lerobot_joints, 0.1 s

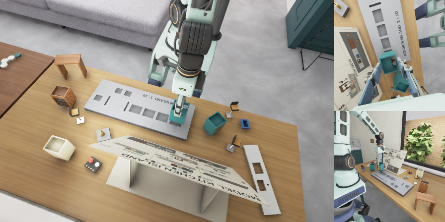R joints -41 10 -30 121 7 52 98, 396 89 146, -2 0 -100, -100 1 2, 51. Torso joints 339. Base. Camera 760 115 679, -52 -10 -85, -29 96 6
{"j1.pos": -41.3, "j2.pos": 10.3, "j3.pos": -30.2, "j4.pos": 120.8, "j5.pos": 6.8, "j6.pos": 51.5, "j7.pos": 97.7, "grip.pos": 37, "t1.pos": 339.0, "forward.pos": 0.0, "left.pos": 0.0, "turn_left.pos": 0.0}

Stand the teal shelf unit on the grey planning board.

{"j1.pos": -42.0, "j2.pos": 11.8, "j3.pos": -31.2, "j4.pos": 122.1, "j5.pos": 8.0, "j6.pos": 48.7, "j7.pos": 96.5, "grip.pos": 34, "t1.pos": 339.4, "forward.pos": -0.1, "left.pos": 0.1, "turn_left.pos": 0.0}
